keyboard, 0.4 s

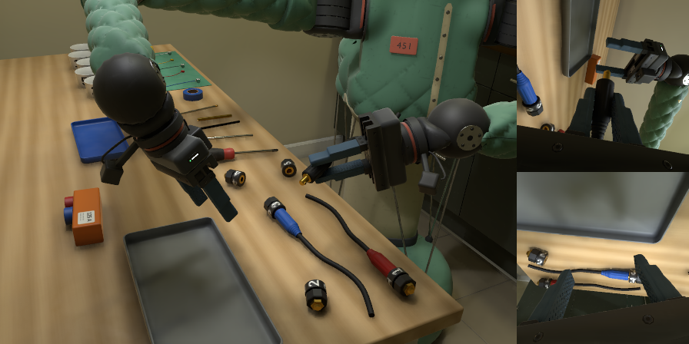R -62 391 608, 46 88 11, -58 20 79, 74. L 96 346 640, -96 28 -9, -27 -96 -8, 20. Camera 493, 1 48 87, 100 -1 0

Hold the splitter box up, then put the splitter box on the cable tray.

R> a46 r3 w34 k1 e16 l3 L> w3 e1 x20
